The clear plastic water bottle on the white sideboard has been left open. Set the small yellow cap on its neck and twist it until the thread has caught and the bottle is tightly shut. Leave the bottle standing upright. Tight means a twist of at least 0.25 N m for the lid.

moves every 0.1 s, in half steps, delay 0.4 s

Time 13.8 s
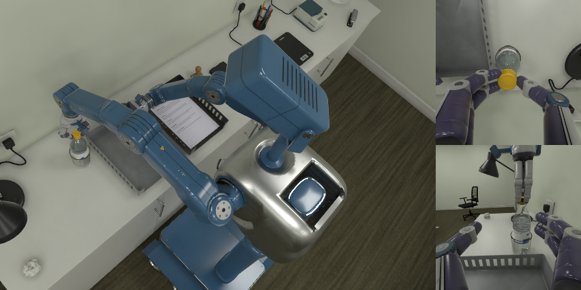C559 R471825446430500429429499570084t500449646i512550647m488550647e566767457 L438820427500600500421500439021t500520645i512481646m488481646e499727377

L502476494502500498500
L504456494
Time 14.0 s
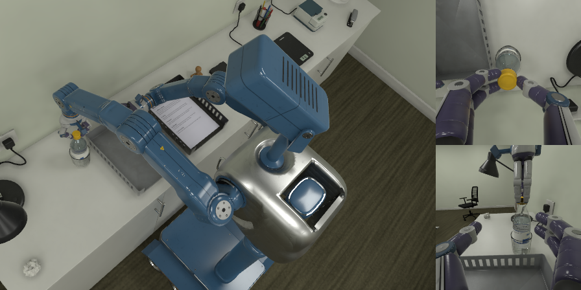C559 R471825446430500428428499570084t500449646i512550647m488550647e566767457 L438820427501600500419501441021t500520645i512481646m488481646e499727377

L509436491
L511424489500498500500
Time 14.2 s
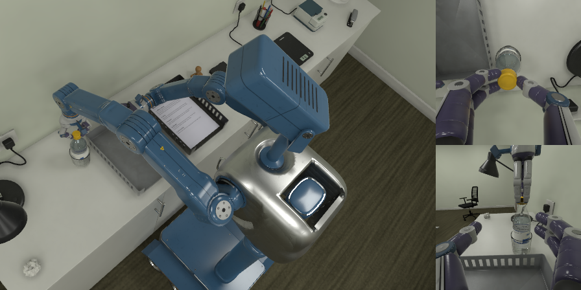C559 R471825446430500428428499570084t500449646i512550647m488550647e566767457 L438820427501600500419501441021t500520645i512481646m488481646e499727377

L511420489498496498500
L513428489498492498500
